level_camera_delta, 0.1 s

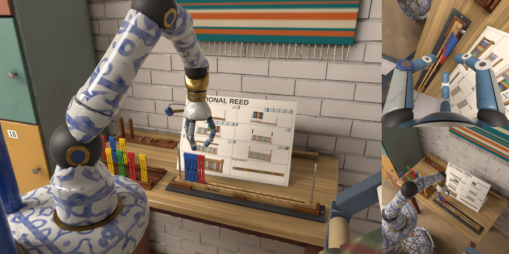R 6 481 984, -2 100 -5, 38 5 92, 41, tips 0 -29 147, 25 14 147, -25 15 146. Base. Camera 664, -1 39 92, 100 3 0

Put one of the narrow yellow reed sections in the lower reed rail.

R460478509500500500500t500499500i500501499m500500500
